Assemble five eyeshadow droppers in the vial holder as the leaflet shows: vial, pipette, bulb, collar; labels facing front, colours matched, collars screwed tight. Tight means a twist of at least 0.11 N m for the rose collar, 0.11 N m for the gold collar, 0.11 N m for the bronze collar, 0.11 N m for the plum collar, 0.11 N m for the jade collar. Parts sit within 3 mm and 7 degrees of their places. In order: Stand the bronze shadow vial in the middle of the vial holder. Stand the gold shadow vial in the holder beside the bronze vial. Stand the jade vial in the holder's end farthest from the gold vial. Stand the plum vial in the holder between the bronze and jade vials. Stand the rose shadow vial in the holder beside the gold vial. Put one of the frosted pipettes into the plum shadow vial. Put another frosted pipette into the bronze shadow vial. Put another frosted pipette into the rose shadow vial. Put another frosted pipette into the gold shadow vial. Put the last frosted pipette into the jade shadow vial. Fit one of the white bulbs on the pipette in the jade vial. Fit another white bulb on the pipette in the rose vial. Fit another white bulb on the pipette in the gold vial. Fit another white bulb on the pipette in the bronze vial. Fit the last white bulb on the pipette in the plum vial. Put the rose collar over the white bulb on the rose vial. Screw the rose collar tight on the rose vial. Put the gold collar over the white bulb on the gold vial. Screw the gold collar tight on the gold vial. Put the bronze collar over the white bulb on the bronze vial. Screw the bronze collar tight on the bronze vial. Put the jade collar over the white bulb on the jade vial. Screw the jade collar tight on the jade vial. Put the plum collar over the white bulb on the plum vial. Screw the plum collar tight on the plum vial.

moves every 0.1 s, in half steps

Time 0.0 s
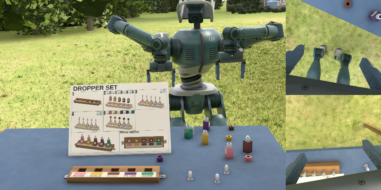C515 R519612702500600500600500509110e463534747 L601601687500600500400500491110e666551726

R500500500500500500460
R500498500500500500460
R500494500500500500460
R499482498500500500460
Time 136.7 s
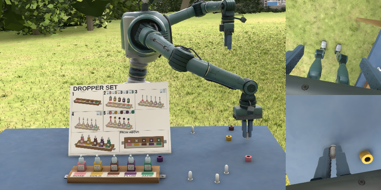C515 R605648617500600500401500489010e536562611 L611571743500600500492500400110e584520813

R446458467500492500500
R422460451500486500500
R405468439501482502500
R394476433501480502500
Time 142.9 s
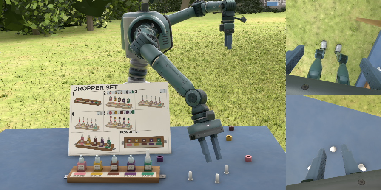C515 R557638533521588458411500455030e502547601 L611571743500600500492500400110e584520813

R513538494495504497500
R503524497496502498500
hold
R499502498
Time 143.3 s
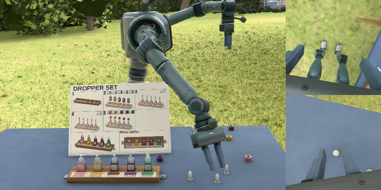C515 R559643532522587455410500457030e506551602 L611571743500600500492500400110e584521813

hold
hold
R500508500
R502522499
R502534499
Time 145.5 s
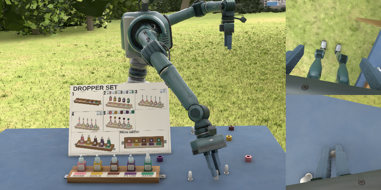C515 R558648532521586454409500458010e510554602 L611571743500600500492500400110e584520813

R465440508500516500500
R438432513500524500500
R418430517500534500500
R405432517500542500500
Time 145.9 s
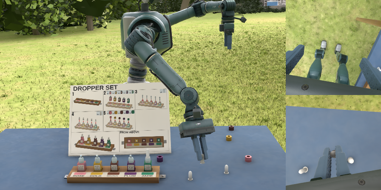C515 R547635534513586451404500473010e495543602 L611571743500600500492500400110e584520813

R399440520503548500500
R393446519503554500500
R393452519500556500500e436470520
R393456519500560500500e440478522
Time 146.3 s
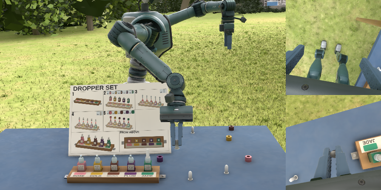C515 R523622539493586450401501515010e479534606 L611571743500600500492500400110e584520813

R392462520503562500500
R392466520503562500500
R392470520501564502500
R393472522501564502500
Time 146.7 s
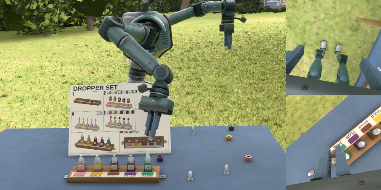C515 R500615543471586459418500558010e470529610 L611571743500600500492500400110e584520813

R392476520501564502500
R389482520500562500500e469492519
R387490521500560500500
R389500523502558499500
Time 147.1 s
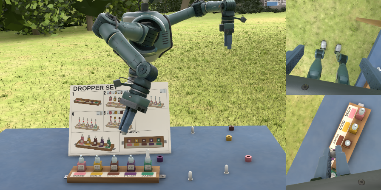C515 R477612548457587475451501587010e464527614 L611571743500600500492500400110e584520813

R387506521502556499500
R386518520500554500500e481514508
R389530520500550500500e484520506
R393542519500544500500e487528503
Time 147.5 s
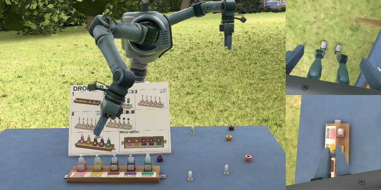C515 R456615552451587491483500599010e460529616 L611571743500600500492500400110e584520813

R402550517500536500500e490536501
R426556515501526502500e498544494
R451554510501518502500
R475544505500512500500
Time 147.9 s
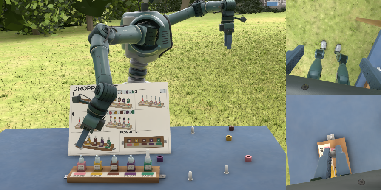C515 R439628555450587503505500600010e459537615 L611571743500600500492500400110e584520813

R490530501
R497514500
R502504499500500500500
hold
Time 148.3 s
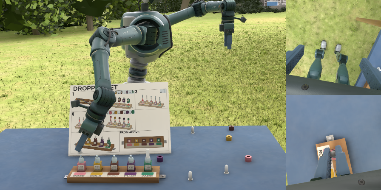C515 R439630555450587504507500600010e460540615 L611571743500600500492500400110e584520813

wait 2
R500500500
R502502499500500503500
R503506500
R504510499500500503500
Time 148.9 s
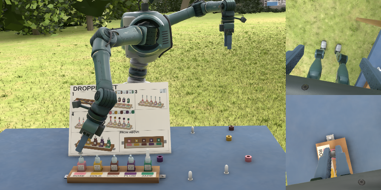C515 R439631555449586504507500600010e461540614 L611571743500600500492500400110e584520813

R503510500500500503500
R500510500
R500510500
R500510500
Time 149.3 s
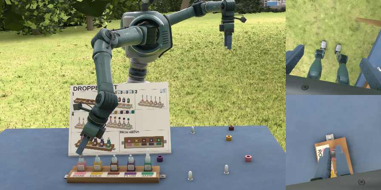C515 R439633555448585503507500600010e462542613 L611571743500600500492500400110e584520813

R500508500
R500510500
R500510500
R500508500
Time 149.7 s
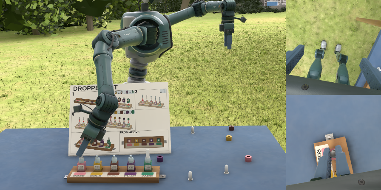C515 R439635555448585503507500600010e463543613 L611571743500600500492500400110e584520813

hold
hold
R500502500
hold
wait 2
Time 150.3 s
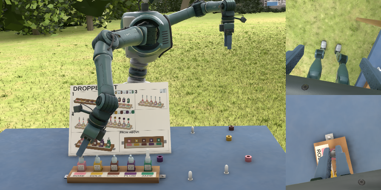C515 R439635555448585503507500600010e463543613 L611571743500600500492500400110e584520813

R500500500
hold
hold
hold
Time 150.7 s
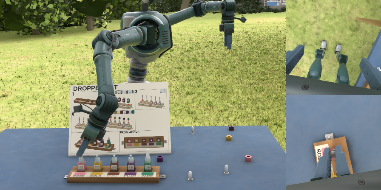C515 R439635555448585503507500600010e463543613 L611571743500600500492500400110e584520813

hold
R500500500500500500514
hold
hold
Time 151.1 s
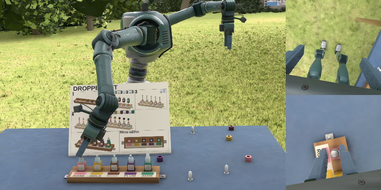C515 R439635555448585503507500600024e462543613 L611571743500600500492500400110e584520813

hold
R500490500500500500506
R500470500
R501452502500498500500
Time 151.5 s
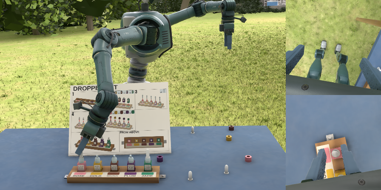C515 R439632555448585503507500600030e462541613 L611571743500600500492500400110e584520813

R507442505500492497500
R519444510500488497500
R533456517500484497500
R552474527500478494500e477460525
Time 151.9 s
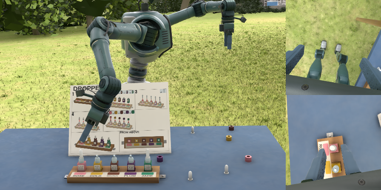C515 R444621557450586498497500600030e458530617 L611571743500600500492500400110e584520813

R572492539501468492500e473468528
R588508549501458489500
R598520554504450486500
R599526553507444486500
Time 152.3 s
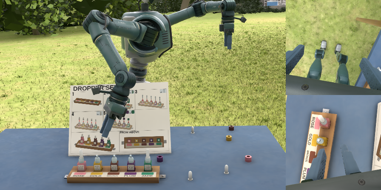C515 R463623568460591485466500594030e453524622 L611571743500600500492500400110e584520813

R598526551507438486500e489494512
R596522550508436485500e491496511
R596516550511434485500e492502506
R595514548514432488500e502500499
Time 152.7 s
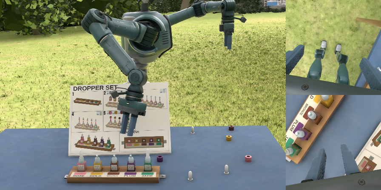C515 R483627578479595477427500568030e452523624 L611571743500600500492500400110e584520813

R595512545517430489500
R593510545518428490500
R591506543518428493500
R591504543517430496500
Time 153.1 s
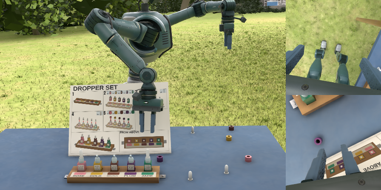C515 R500628586494598481404499529030e455522621 L611571743500600500492500400110e584520813

R591504543519430497500e531514471
R590504548520428499500e534520469
R588502552520428502500e540522467
R584502557517430504500
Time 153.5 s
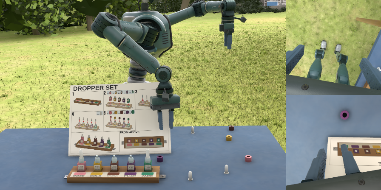C515 R519629596501600494403500477030e463526615 L611571743500600500492500400110e584520813

R582504564516430507500
R576506572515432508500
R568508578515432511500 L500500500
R559508586513434512500
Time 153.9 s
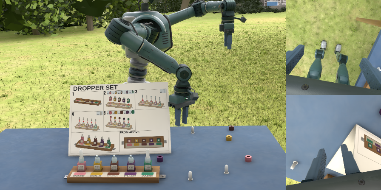C515 R537630613493600505430499429030e476532607 L611571743500600500492500400110e584520813

R553508594512438511500
R545510600509440511500
R537514610506442513500
R533520611506448513500
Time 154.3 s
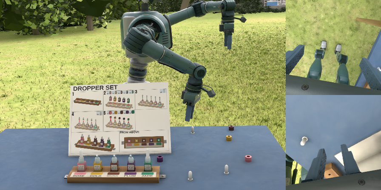C515 R546633634482598506467499406030e494541602 L611571743500600500492500400110e584520813

R529530606505456512500
R523538590502464509500
R516542565501474507500
R510540536501484504500e554530512
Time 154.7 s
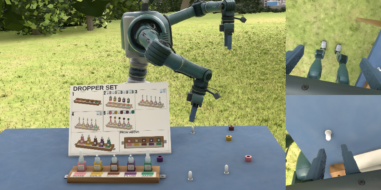C515 R550640651474597502490500400030e514554603 L611571743500600500492500400110e584520813

R506532516501492502500
R504520505500496500500
hold
hold
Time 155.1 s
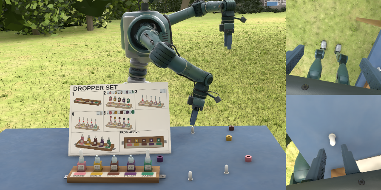C515 R551644652474596501493500400030e518556604 L611571743500600500492500400110e584520813

hold
R497514500
R496530498
R496536498
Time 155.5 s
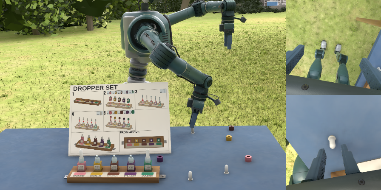C515 R550647652474596502493500400030e519557604 L611571743500600500492500400110e584520813

R499534498
R498528501
R500520500
R500510500
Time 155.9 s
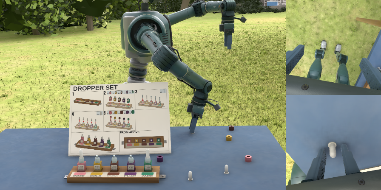C515 R550653652474596502493500400030e520559605 L611571743500600500492500400110e584520813

hold
R500500500
R500500500500500500470
hold
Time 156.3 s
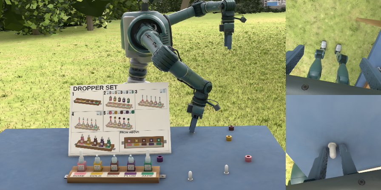C515 R550653652474597502493500400021e520560605 L611571743500600500492500400110e584520813

hold
hold
hold
hold
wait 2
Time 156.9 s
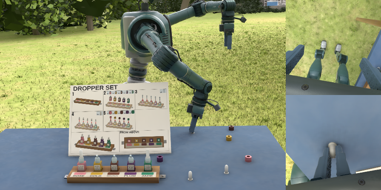C515 R550653652474597502493500400010e520560605 L611571743500600500492500400110e584520813

R500486500
R499472496
R497460481
R495452463
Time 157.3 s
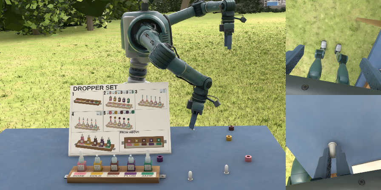C515 R550647649474597502493500400010e518557604 L611571743500600500492500400110e584520813

R490444432502504499500
R485440408502506499500
R479440395500506500500
R471444391500506500500
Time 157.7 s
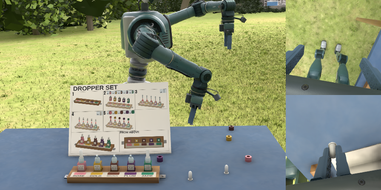C515 R546635630475597503489500401010e503546601 L611571743500600500492500400110e584520813

R458450391499508498500
R445456394499508498500e407456513
R432462400499508498500
R425466404499510498500
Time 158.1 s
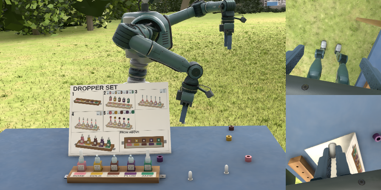C515 R534626609477597504483500401010e484536604 L611571743500600500492500400110e584521813

R416470406499510498500
R410472411500510500500
R404474416500510500500e435470534
R401476419500510500500e443480532
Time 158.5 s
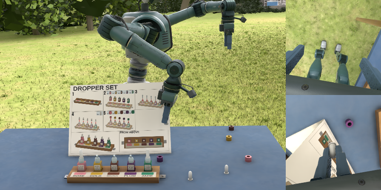C515 R515620591478597506476500403010e469528611 L611571743500600500492500400110e584520813

R398476422498512501500e450484531
R396476426500510503500e459486529
R394476430500510503500e467488525
R391478432501510502500e471494522
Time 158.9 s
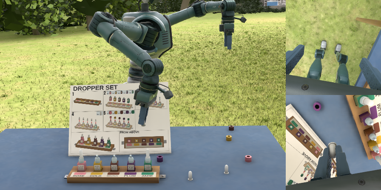C515 R493615575477597508468500405010e460525617 L611571743500600500492500400110e584521813

R389480434498510501500e476498518
R389482436500508503500e482504513
R391492442500508503500e490514503
R397506446500506503500e496526495
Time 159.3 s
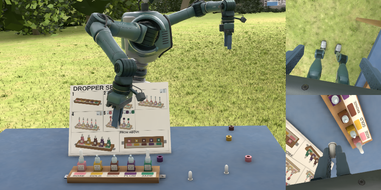C515 R472612564477597510463501407010e456526620 L611571743500600500492500400110e584520813

R411528450498504501500e505534488
R428546458498504501500e513542481
R450560472
R468568480500502503500
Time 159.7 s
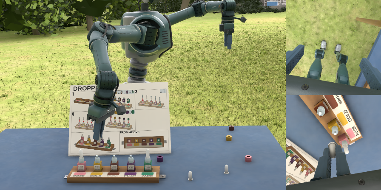C515 R456623555477597511460500409010e458535617 L611571743500600500492500400110e584520813

R484562487
R495548494
R500526500
hold
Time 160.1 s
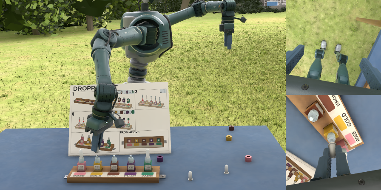C515 R454631554476596511459500409010e461542614 L611571743500600500492500400110e584520813

hold
R500500500
R500502500
R500506500
R500510500503500500500
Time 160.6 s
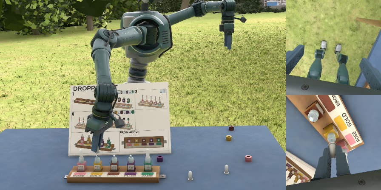C515 R454631554476596511459500409010e461542614 L611571743500600500492500400110e584520813

R498512501
R500512500
R500510500
R500508500
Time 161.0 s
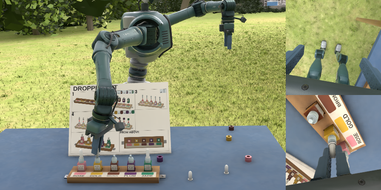C515 R454634554476596512459501409010e462544613 L611571743500600500492500400110e584520813

R499508498
R500512500
R500500500
hold
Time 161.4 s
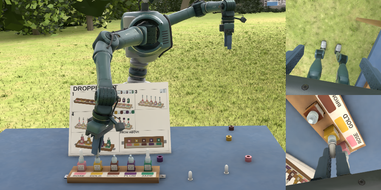C515 R454634554476596512459501409010e463544613 L611571743500600500492500400110e584520813

hold
hold
hold
hold
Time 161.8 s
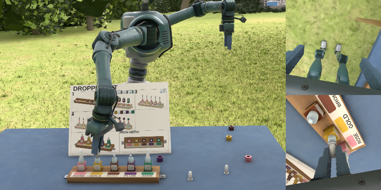C515 R454634554476596512459501409010e462544613 L611571743500600500492500400110e584520813

R500496500
R500490500
R500486500
R500486500
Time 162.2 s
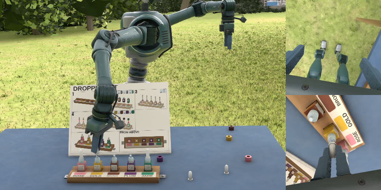C515 R454632554476596512459501409010e462543613 L611571743500600500492500400110e584520813

R500490500
hold
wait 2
R500502500
R498504501
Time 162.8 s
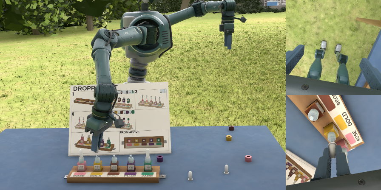C515 R454631554476596512459501409010e462542613 L611571743500600500492500400110e584520813

R498506501
R498508501498500501500
R498510501
R498512501
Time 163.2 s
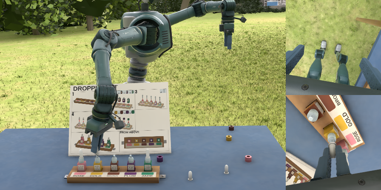C515 R454632554475596511459500409010e462542613 L611571743500600500492500400110e584520813

R500512500
R500510500
R500508500
R500508500
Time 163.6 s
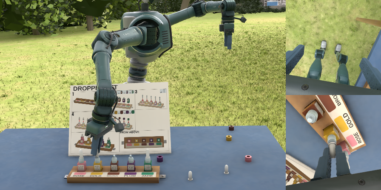C515 R453635554475596511459500409010e462544613 L611571743500600500492500400110e584520813

R500510500
R500512500
hold
R500500500
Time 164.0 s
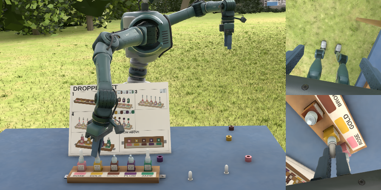C515 R454636554475596511459500409010e463545613 L611571743500600500492500400110e584520813

hold
hold
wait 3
R500500500500500500514
hold
